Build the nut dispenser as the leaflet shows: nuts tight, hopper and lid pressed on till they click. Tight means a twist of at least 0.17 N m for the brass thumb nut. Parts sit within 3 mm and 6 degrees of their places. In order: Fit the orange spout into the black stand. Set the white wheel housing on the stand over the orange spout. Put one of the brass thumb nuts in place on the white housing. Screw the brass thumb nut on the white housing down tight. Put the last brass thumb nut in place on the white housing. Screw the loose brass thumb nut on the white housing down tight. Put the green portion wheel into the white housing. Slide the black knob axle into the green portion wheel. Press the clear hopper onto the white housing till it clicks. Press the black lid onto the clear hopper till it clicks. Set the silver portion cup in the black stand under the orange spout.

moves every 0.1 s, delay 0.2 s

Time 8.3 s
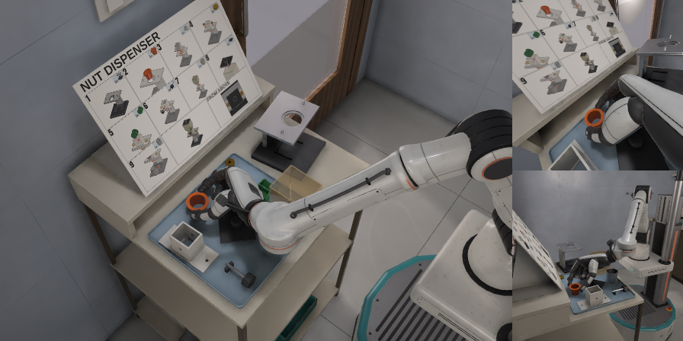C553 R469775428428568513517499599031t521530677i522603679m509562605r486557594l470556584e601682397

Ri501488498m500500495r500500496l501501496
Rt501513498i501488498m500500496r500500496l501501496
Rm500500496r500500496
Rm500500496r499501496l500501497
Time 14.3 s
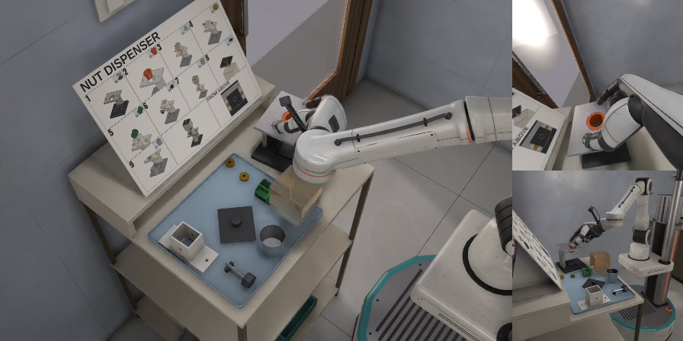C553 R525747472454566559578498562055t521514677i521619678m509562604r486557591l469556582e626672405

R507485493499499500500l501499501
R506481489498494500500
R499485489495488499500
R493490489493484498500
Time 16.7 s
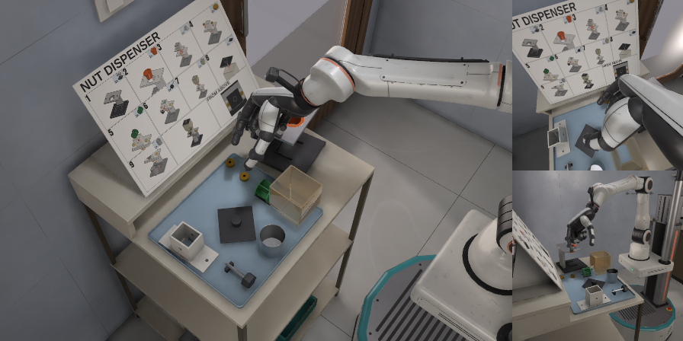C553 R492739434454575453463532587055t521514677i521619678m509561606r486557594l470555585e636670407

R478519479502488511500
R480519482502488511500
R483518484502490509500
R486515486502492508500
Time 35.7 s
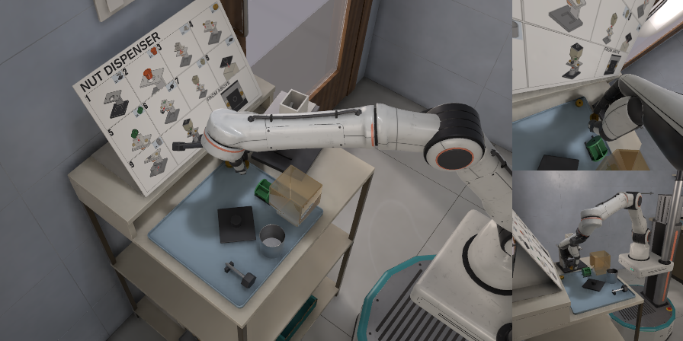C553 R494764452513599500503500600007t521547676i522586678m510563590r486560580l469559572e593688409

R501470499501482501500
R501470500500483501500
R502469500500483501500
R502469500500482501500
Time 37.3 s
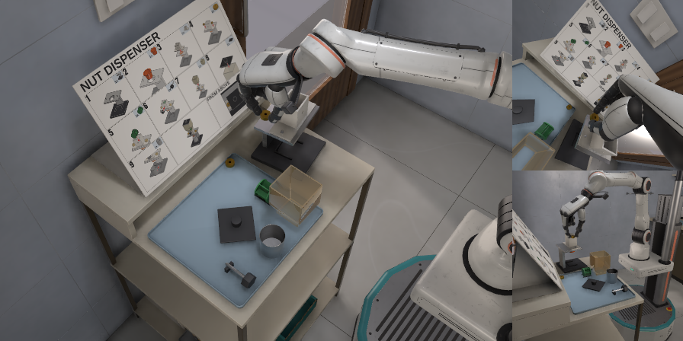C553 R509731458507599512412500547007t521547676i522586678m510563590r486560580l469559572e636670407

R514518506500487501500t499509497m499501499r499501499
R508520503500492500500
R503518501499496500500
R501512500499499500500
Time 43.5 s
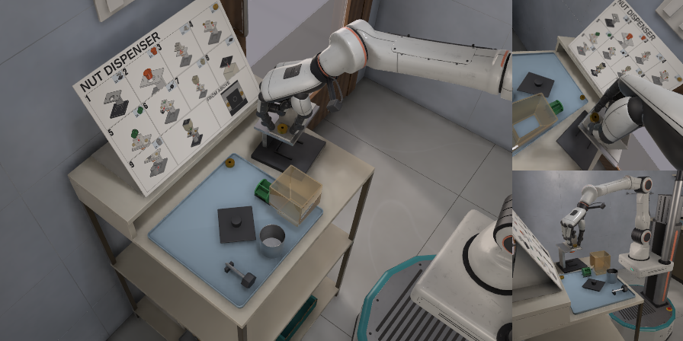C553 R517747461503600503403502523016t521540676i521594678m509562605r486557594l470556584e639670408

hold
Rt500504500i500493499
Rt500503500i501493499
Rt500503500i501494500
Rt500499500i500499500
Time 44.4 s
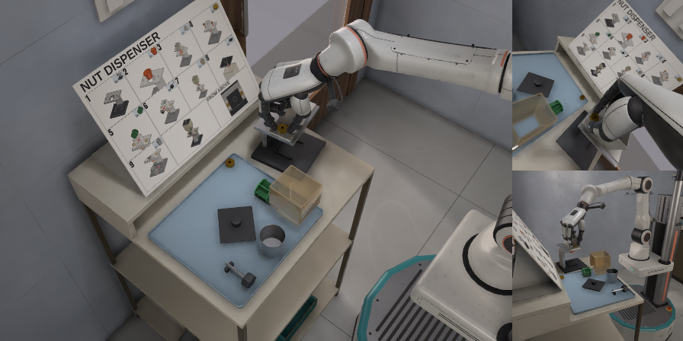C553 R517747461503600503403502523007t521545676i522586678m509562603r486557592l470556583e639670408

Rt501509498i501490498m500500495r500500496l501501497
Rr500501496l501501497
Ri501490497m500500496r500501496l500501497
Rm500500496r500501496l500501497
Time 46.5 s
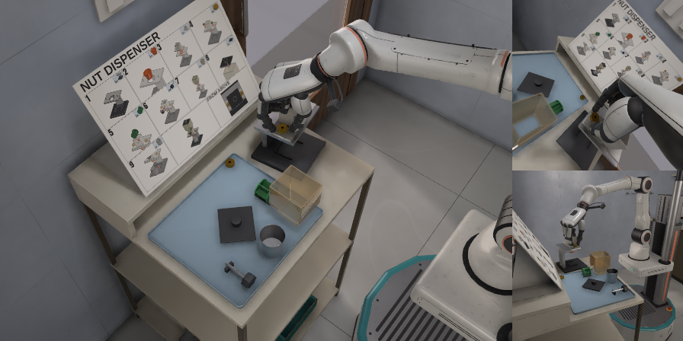C553 R517747461503600503403502523012t513542677i530589678m509563594r486559584l469558576e639670408

R501499502500500500500t502511498i496490497r500499502
R501499502t505513498i494489497m500500501
Rt507509499i496494499m500500501
Rt507509498i496494498
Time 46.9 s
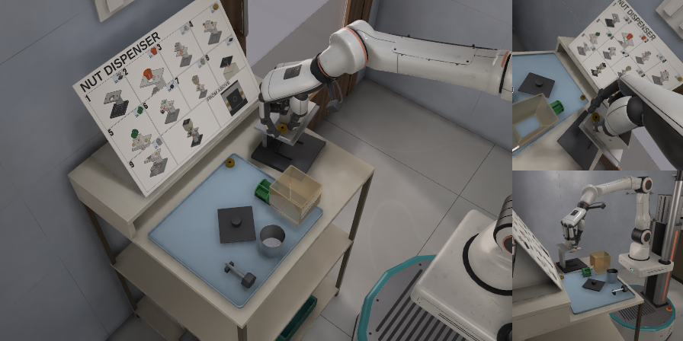C553 R517747461503600502403503523000t508549678i538578677m509563597r486559587l469558578e639670408

Rt508508498i495495498m500500501l501500501
Rt509508497i495495497r500500501
Rt510509497i494495497
Rt511510497i494494497
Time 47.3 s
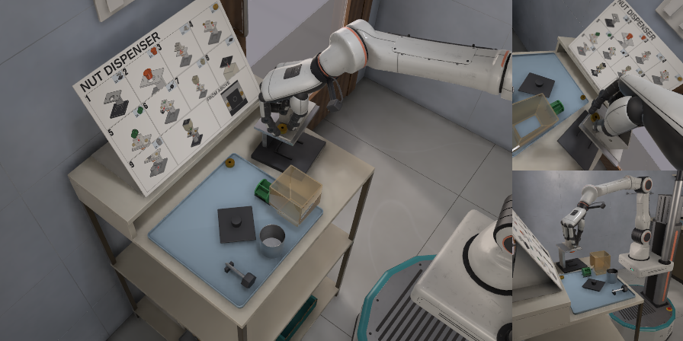C553 R517747461503600502403503523001t510549678i535579678m509563598r486558588l469558579e639670408

Rt510510497i494492497
Rt509511496i495491496
hold
Rt501499499i497501499m500500501
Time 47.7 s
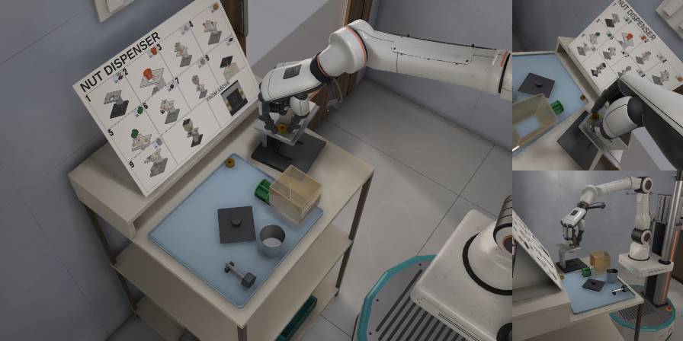C553 R517747461503600502403503523007t519546677i526585679m509563598r486558588l469558580e639670408

Rt499496500i499504500
Rt498495500i500504500
Rt494497500i504502500
Rt488501500i510498500
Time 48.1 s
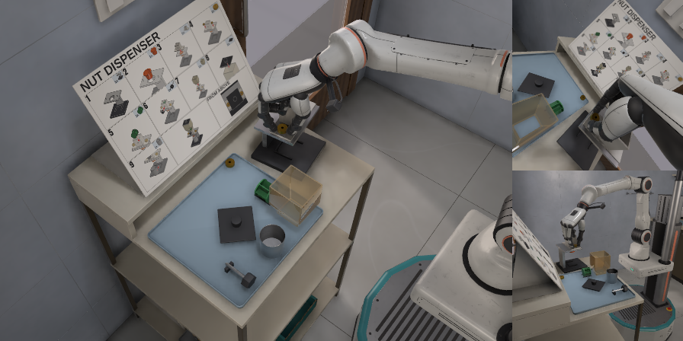C553 R517747461503600502403503523011t522544677i523588678m509563599r486558588l469558580e639670408

Rt484507500i514494500
Rt486509500i513492500
Rt493509499i505492499
Rt500510498i498491498
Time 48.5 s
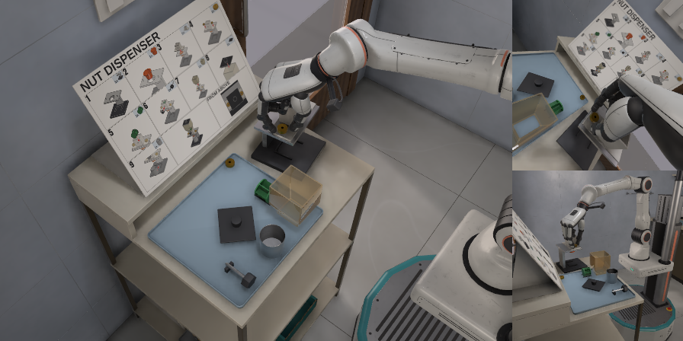C553 R517747461503600502403503523008t509545677i536585678m509563599r486558588l469558580e639670408

Rt505512498i494489498
Rt507509499i495492499
Rt507508499i496494498
Rt508508498i496494497
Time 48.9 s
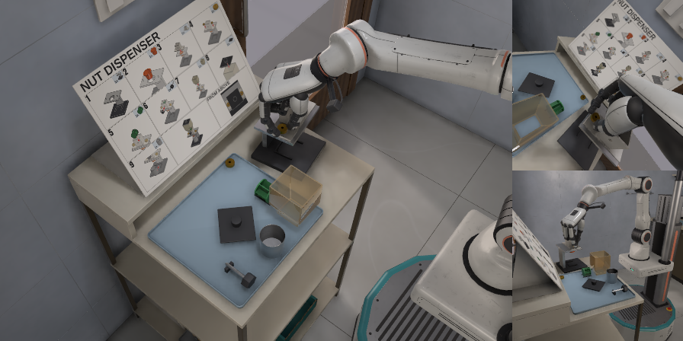C553 R517747461503600502403503523000t508551677i537578678m509563599r486558588l469558580e639670408

Rt508508498i495494497
Rt509508497i494494497
Rt509509497i493493497
Rt509510496i493493496
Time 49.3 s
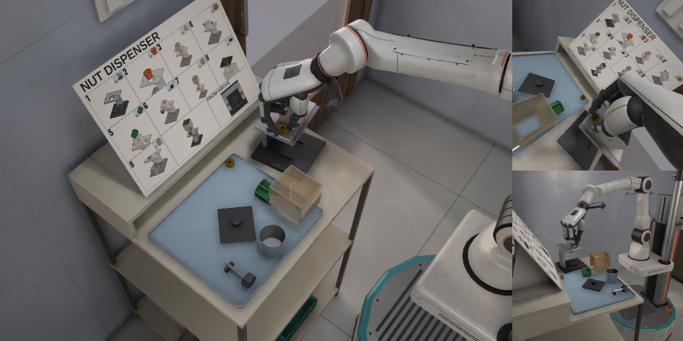C553 R517747461503600502403503523002t512548678i533581678m509563599r486558588l469558580e639670408

Rt508511496i494491496
Rt507511496
Rt501500499i497501500
Rt500497499i499503500
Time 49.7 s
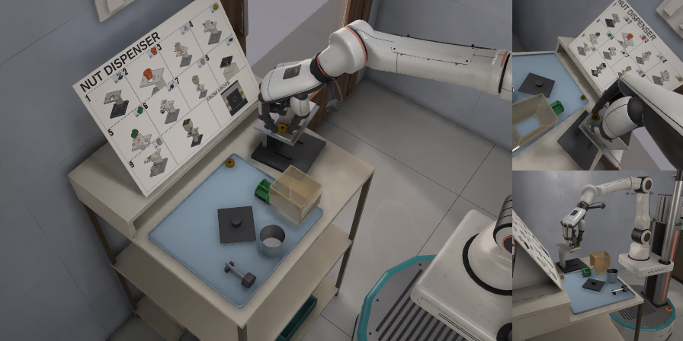C553 R517747461503600502403503523007t521546677i524585678m509563599r486558588l469558580e639670408

Rt498496500i499505500
Rt496497500i502503500
Rt490500500i508500500
Rt486505500i514496500
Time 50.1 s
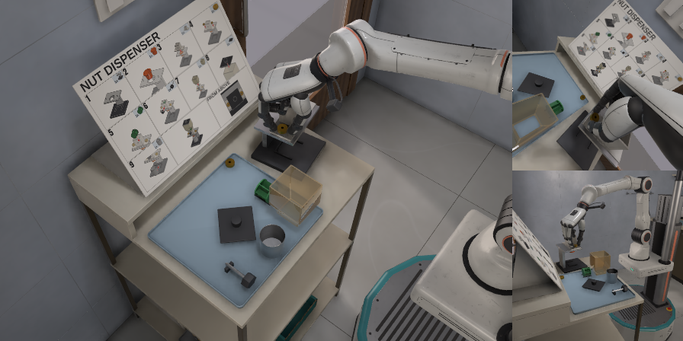C553 R517747461503600502403503523013t521542677i522589678m509563599r486558588l469558580e639670408

Rt485508500i514492500
Rt491509500i508492500
Rt497509499i500491499
Rt503511498i495490497
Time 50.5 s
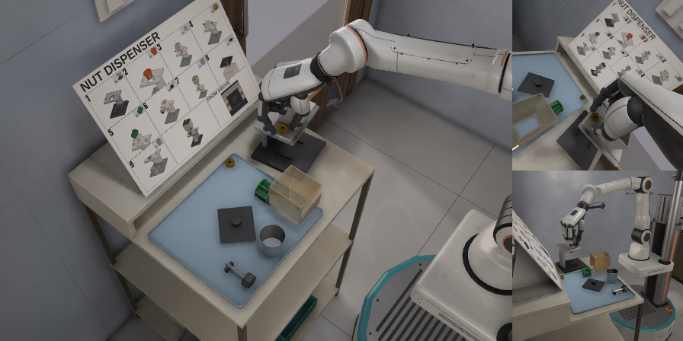C553 R517747461503600502403503523007t509546677i537585678m509563599r486558588l469558580e639670408

Rt505513498i494489497
Rt507509499i496494498
Rt507508498
Rt509508497i496495497
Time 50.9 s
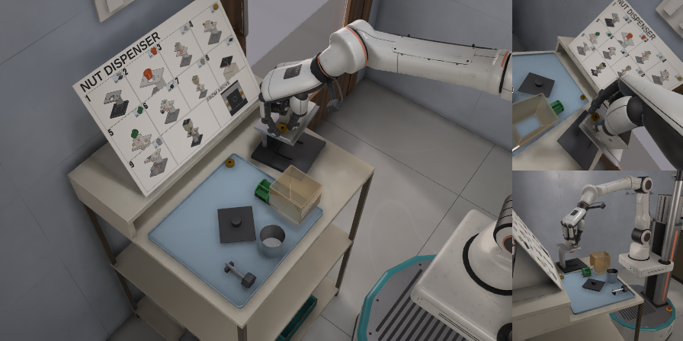C553 R517747461503600502403503523000t508550678i536577678m509563599r486558588l469558580e639670408

Rt509508497i494495497
Rt510508497i493495497
Rt510509497i493494497
Rt510511497i495492497
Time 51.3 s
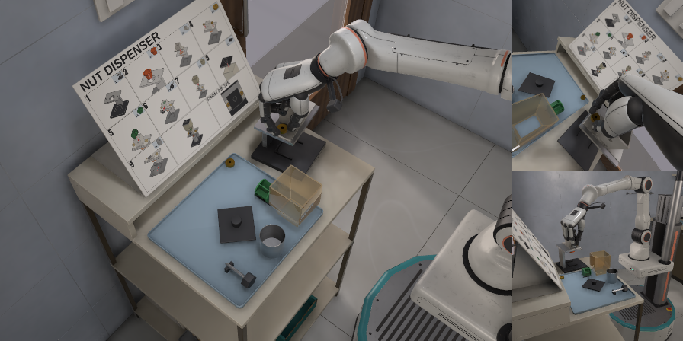C553 R517747461503600502403503523004t512547677i532581678m509563599r486558588l469558580e639670408

Rt508512497i496491497
hold
Rt500498499i497502499
Rt499495499i499505500
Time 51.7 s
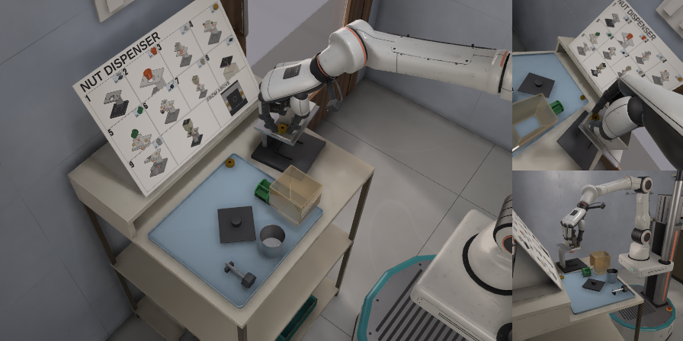C553 R517747461503600502403503523007t522546677i524585678m509563599r486558588l469558580e639670408

Rt498495499i501504500
Rt493498500i506502500
Rt487503500i512498500
Rt484508500i514493500
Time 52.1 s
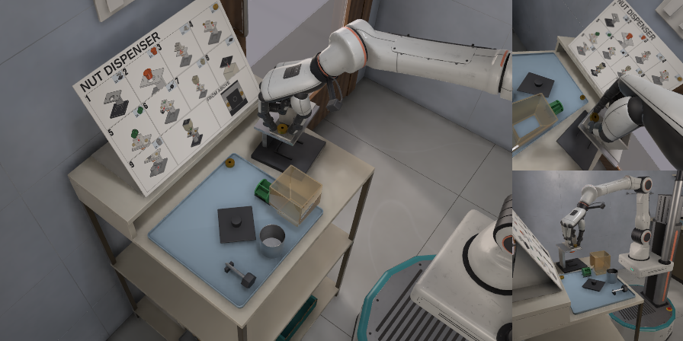C553 R517747461503600502403503523014t521541676i523589678m509563599r486558588l469558580e639670408

Rt488509500i511492500
Rt495509499i504492499
Rt501510499i497490498
Rt505513498i494489497
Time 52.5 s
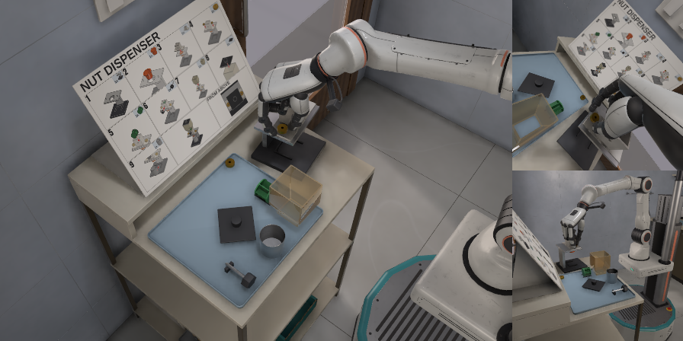C553 R517747461503600502403503523003t508548678i539582678m509563599r486558588l469558580e639670408

Rt507509499i495493498
hold
Rt508508498i496494498
Rt509508497i495494497
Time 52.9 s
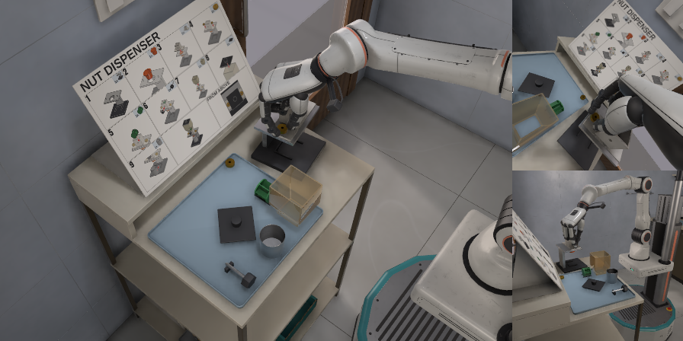C553 R517747461503600502403503523000t509550678i536578678m509563599r486558588l469558580e639670408

Rt510508497i493494497
Rt511509497i493494497
Rt510510497i493492497
Rt509511496i495491496
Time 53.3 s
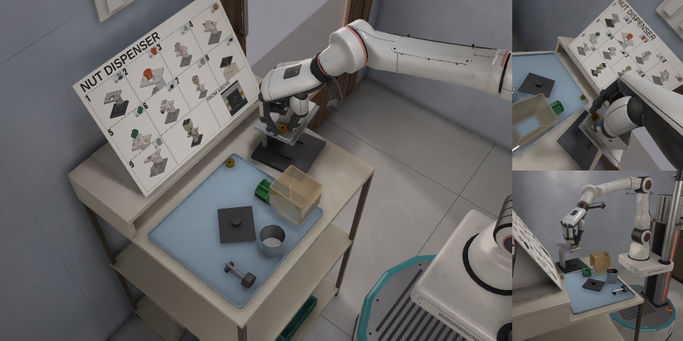C553 R517747461503600502403503523004t514547677i531583678m509563599r486558588l469558580e639670408

Ri496490496
Rt500499499i497501499
Rt498496500i499503500
Rt498495500i500504500
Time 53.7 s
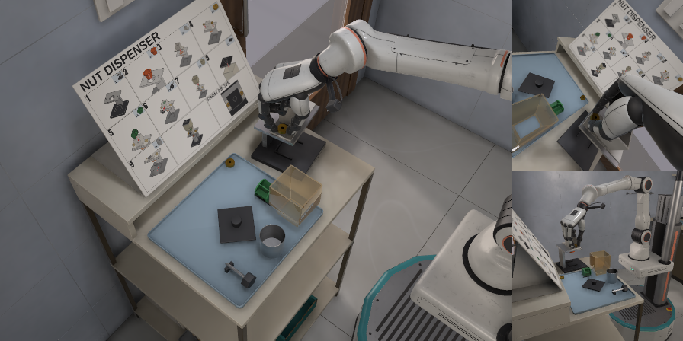C553 R517747461503600502403503523007t523546677i523585678m509563599r486558588l469558580e639670408

Rt495497500i504503500
Rt489501500i509500500
Rt484506500i514495500
Rt485509500i513492500
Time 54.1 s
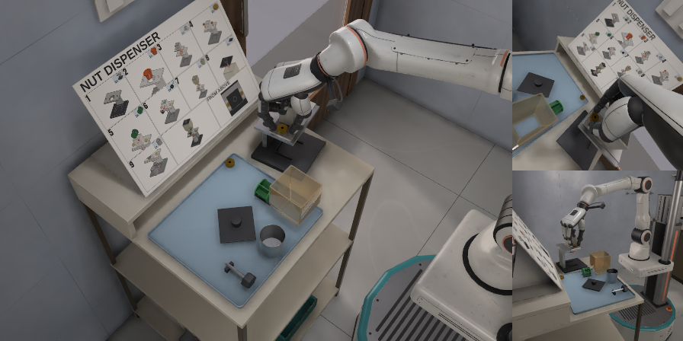C553 R517747461503600502403503523014t521541677i524589678m509563599r486558588l469558580e639670408

Rt492509499i507492499
Rt498509498i499491498
Rt504511498i495489498
Rt506512498i495490498
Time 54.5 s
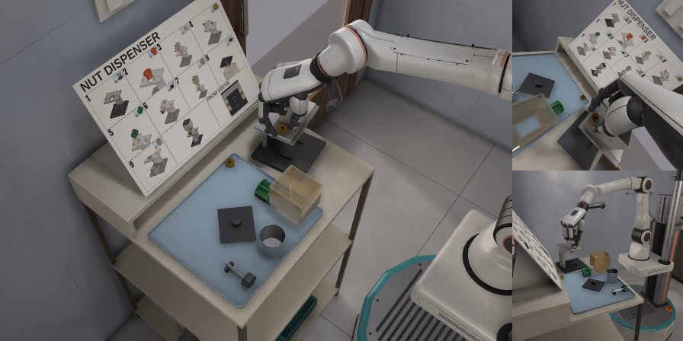C553 R517747461503600502403503524002t507549678i539581678m509563599r486558588l469558580e639670408

Rt507508499i496494499
Rt507508498
Rt508508498i495495497
Rt509508497i494495496
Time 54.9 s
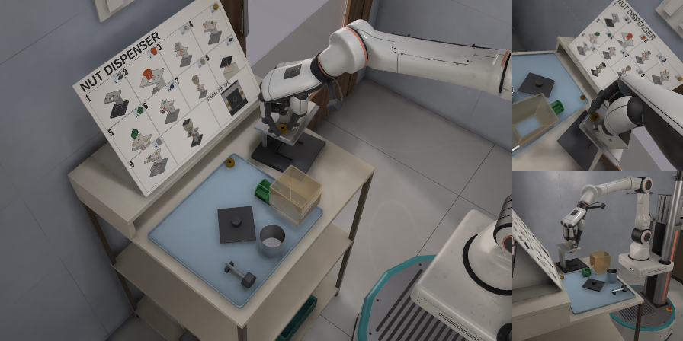C553 R517747461503600502403503523000t509550678i536577678m509563599r486558588l469558580e639670408

Rt510509497i493495497
Rt510509497i493494497
Rt509511496i494492497
Rt508512496i496491497
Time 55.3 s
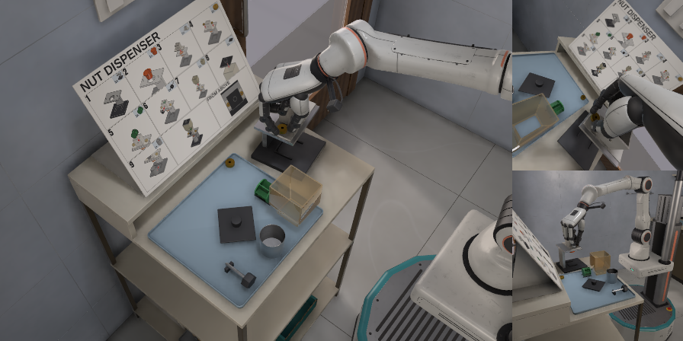C553 R517747461503600502403503523005t515546677i529583678m509563599r486558588l469558580e639670408

Rt506512496i498490497
Rt500498500i498502500
Rt498495500i499505500
Rt496496500i502504500
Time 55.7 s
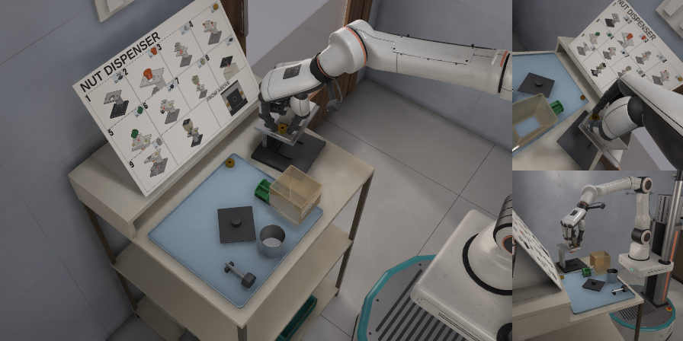C553 R517747461503600502403503523007t524546677i523585678m509563599r486558588l469558580e639670408

Rt491498500i507502500
Rt486504500i513497500
Rt484508500i514493500
Rt490509499i510492499
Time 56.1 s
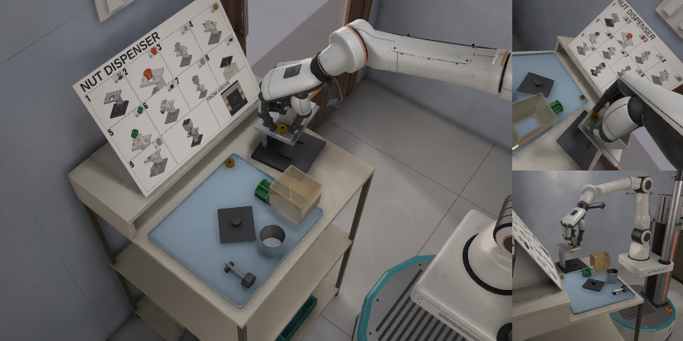C553 R517747461503600502403503523013t516542677i527589678m509563599r486558588l469558580e639670408

Rt496509499i502491499
Rt502511498i496490498
Rt505513498i494489497
Rt507509499i496493498
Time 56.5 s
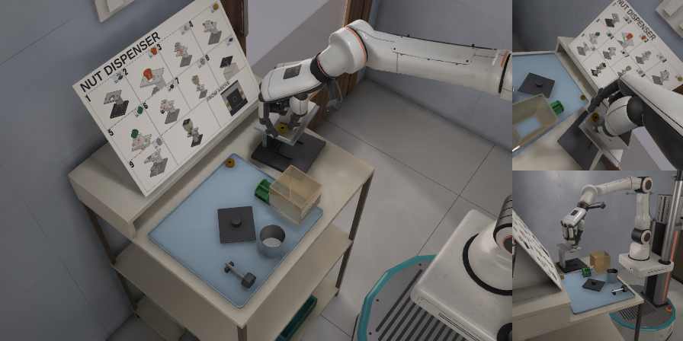C553 R517747461503600502403503524001t508549678i539579678m509563599r486558588l469558580e639670408

Rt507508498i496494497
Rt508508498i495494498
Rt509508497i494494497
Rt510508497i494494497
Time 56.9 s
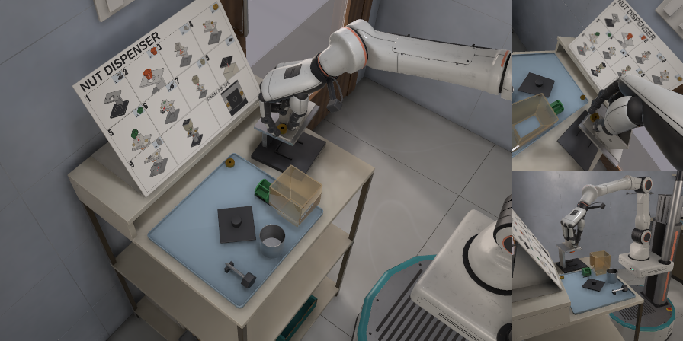C553 R517747461503600502403503523000t510550678i536579678m509563599r486558588l469558580e639670408

Rt510509496i493493496
Rt510510496i494492496
Rt509511497i495491497
Ri497490497
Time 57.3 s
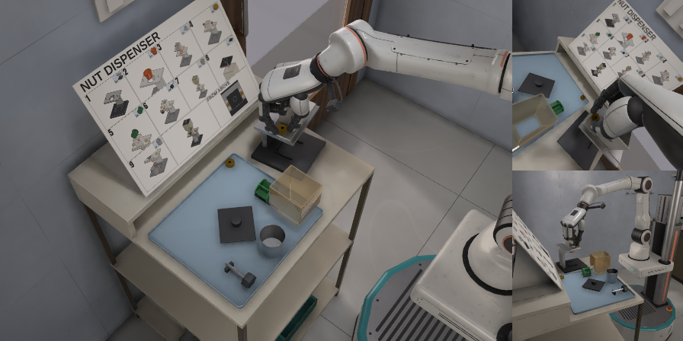C553 R517747461503600502403503523006t517546677i528584678m509563599r486558588l469558580e639670408

Rt500499500i497501500
Rt498496500i499504500
Rt497495499
Rt493497499i504502499
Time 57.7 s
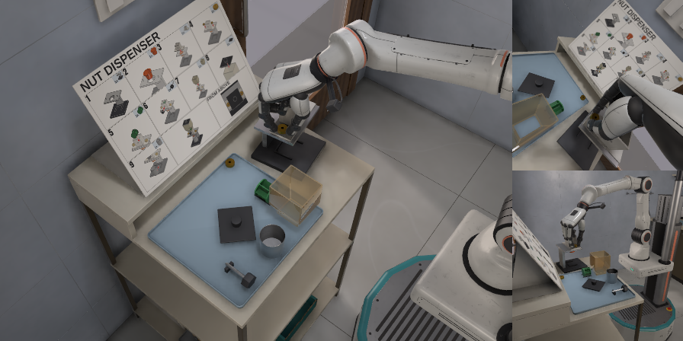C553 R517747461503600502403503523009t523545677i522587678m509563599r486558588l469558580e639670408

Rt488501500i511499500
Rt484506500i515494500
Rt487509500i513492500
Rt493509499i505492499
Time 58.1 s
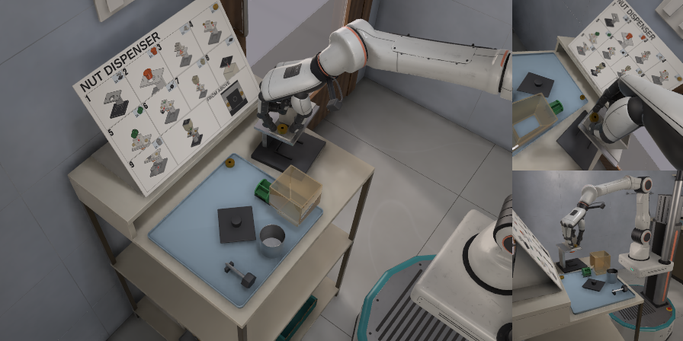C553 R517747461503600502403503523012t513542677i531589678m509563599r486558588l469558580e639670408

Rt500510499i498491498
Rt504512498i494489497
Rt507509499i495492498
hold
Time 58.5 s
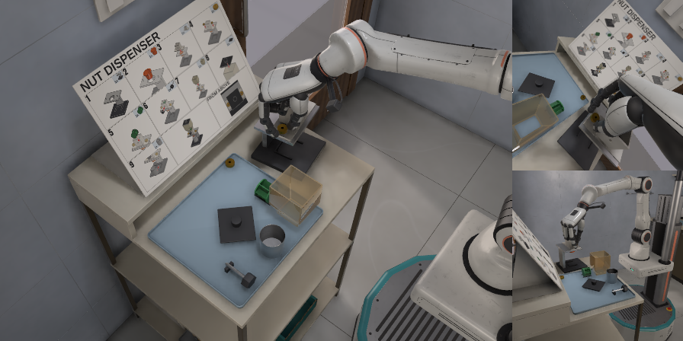C553 R517747461503600502403503524000t508550677i538578677m509563599r486558588l469558580e639670408

Rt508508498i496495498
Rt508508498i495495498
Rt509508497i493495497
Rt510509497i493494497
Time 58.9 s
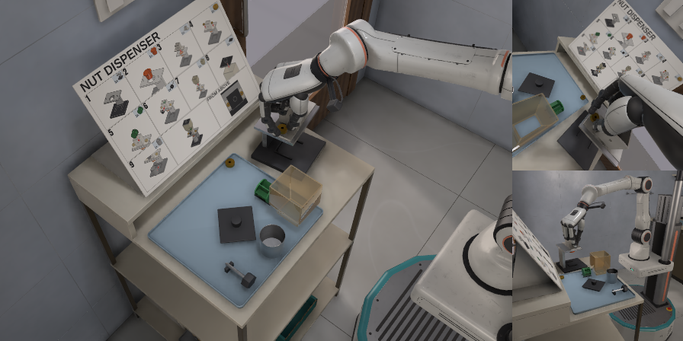C553 R517747461503600502403503523000t510550678i536578678m509563599r486558588l469558580e639670408

Rt510510496i494493496
Rt509511496i495492497
Rt508512496i496491497
Rt501500499i496501500
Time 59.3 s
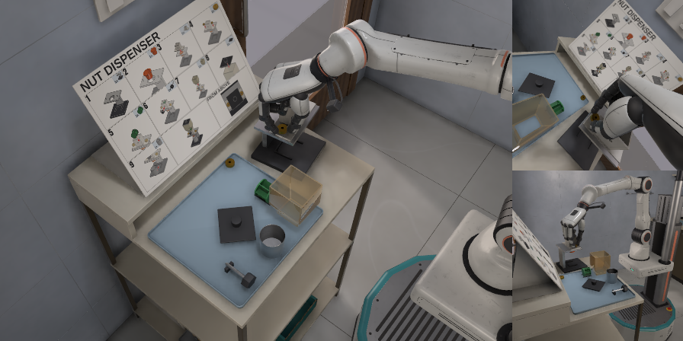C553 R517747461503600502403503523007t518546677i527584678m509563599r486558588l469558580e639670408

Rt499497500i498503500
Rt498495500i499505500
Rt497497500i503503500
Rt491500500i509500500
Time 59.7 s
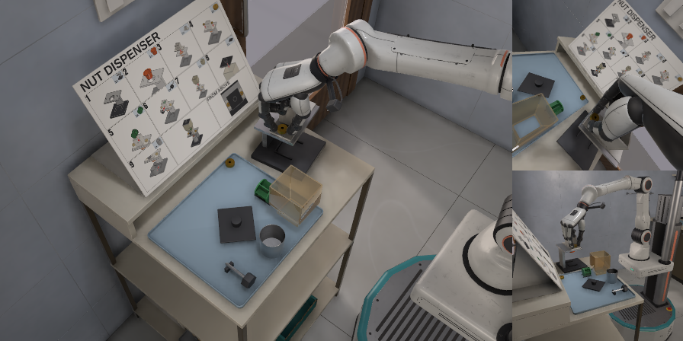C553 R517747461503600502403503523010t522544677i522587678m509563599r486558588l469558580e639670408

Rt485505500i514496500
Rt485508500i514492500
Rt491509499i508492499
Rt497509499i500491499
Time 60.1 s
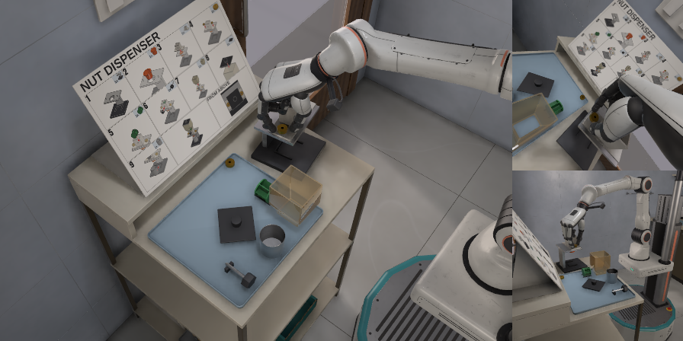C553 R517747461503600502403503523009t510544677i534587678m509563599r486558588l469558580e639670408

Rt503512498i495490497
Rt505513498i494489497
Rt507509498i496494498
Ri496494498
